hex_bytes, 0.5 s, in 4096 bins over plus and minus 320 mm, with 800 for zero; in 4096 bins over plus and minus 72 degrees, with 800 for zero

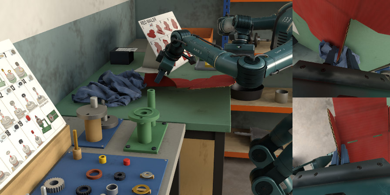R 334 404 1316, -15 89 -43, -94 0 34, 3. L 39 422 1385, -38 82 42, -27 34 -90, 30. Base. Camera 523, -1 34 94, 100 3 0

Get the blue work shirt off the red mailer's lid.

8008008007FE7FA801FFF7E98046DF8158047F3B9C800800800
